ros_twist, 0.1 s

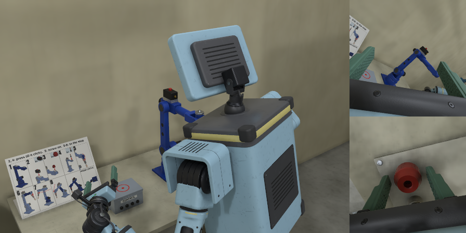R 336 -531 31, 1 0 -100, 95 -31 1, 62. L 406 301 417, 66 -72 19, -68 -47 56, 110. Base. Camera -490 1024 1133, 56 -73 -39, -80 -61 -1

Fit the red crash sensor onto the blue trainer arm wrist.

right_twist: {linear: {x: 0.000, y: 0.000, z: 0.000}, angular: {x: 0.00, y: 0.00, z: 0.00}}
right_gripper: {position: 0.022}
left_twist: {linear: {x: 0.000, y: 0.000, z: 0.000}, angular: {x: 0.00, y: 0.00, z: 0.00}}
left_gripper: {position: 0.110}
cmd_vel: {linear: {x: 0.000, y: 0.000}, angular: {z: 0.00}}
